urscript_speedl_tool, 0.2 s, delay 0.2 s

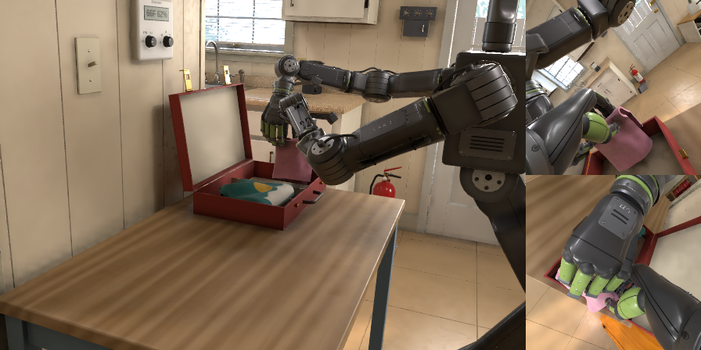R 74 317 1521, 13 94 31, -40 34 -85, 9, tips 17 38 123, 21 61 125, 4 62 125, -12 58 122, -28 60 109. L 146 321 1486, 5 91 41, -32 40 -86, 5, tips 15 -41 122, 21 -61 125, 4 -61 125, -13 -56 121, -27 -58 109. Base. Camera 461, 1 27 96, 100 -4 0

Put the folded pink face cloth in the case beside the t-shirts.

speedl(in_tool([0.000, 0.021, 0.034, 0.03, -0.03, 0.01]), a=5) # right
rq_move(255) # right
set_thumb([0.000, 0.000, 0.000]) # right
set_index([0.000, 0.000, 0.000]) # right
set_middle([0.000, 0.000, 0.000]) # right
set_ring([0.000, 0.000, 0.000]) # right
set_little([0.000, 0.000, 0.000]) # right
speedl(in_tool([0.005, 0.028, 0.029, 0.04, 0.02, -0.01]), a=5) # left
rq_move(255) # left
set_thumb([0.000, 0.000, 0.000]) # left
set_index([0.000, 0.000, 0.000]) # left
set_middle([0.000, 0.000, 0.000]) # left
set_ring([0.000, 0.000, 0.000]) # left
set_little([0.000, 0.000, 0.000]) # left
set_base([0.000, 0.000, 0.00])
